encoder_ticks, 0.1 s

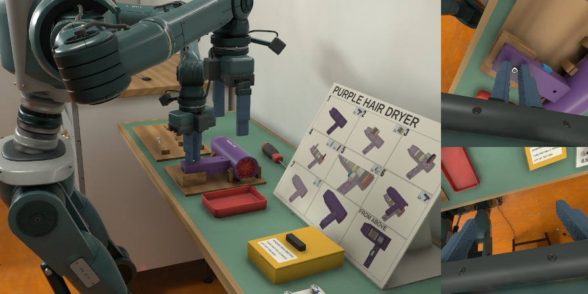R joints 90 96 -74 130 -80 102 -146, 288 -390 256, 0 0 -100, 0 -100 0, 110. L joints 86 0 -108 102 83 -73 -145, 309 -75 67, 0 -1 -100, 93 37 -1, 13. Torso joints 424. Base. Camera -47 -1270 543, 32 88 -34, 94 -34 0
3077,3145,1202,3523,1142,3210,391,110,3031,2044,816,3205,2989,1223,402,13,424,0,0,2048

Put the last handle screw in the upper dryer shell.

3077,3145,1202,3524,1142,3210,392,110,3051,2076,833,3247,3000,1208,456,13,424,0,0,2048
